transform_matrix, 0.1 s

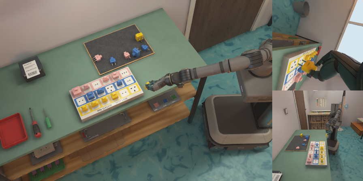R 712 134 146, 60 -59 -53, 70 71 0, 3, tips 15 27 104, 13 52 105, 5 34 53. Base. Camera 759 947 1415, 1 -52 -85, -100 2 -3
matrix: -0.380 0.702 0.602 0.712 0.374 0.712 -0.594 0.134 -0.846 0.000 -0.533 0.146; gripper: 0.003; thumb: 0.015 0.027 0.104; index: 0.013 0.052 0.105; middle: 0.005 0.034 0.053
base: 0.000 0.000 0.000

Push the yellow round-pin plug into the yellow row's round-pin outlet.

matrix: -0.381 0.703 0.601 0.713 0.372 0.712 -0.596 0.135 -0.846 -0.003 -0.533 0.145; gripper: 0.000; thumb: 0.015 0.040 0.100; index: 0.015 0.039 0.101
base: 0.015 0.041 -0.057
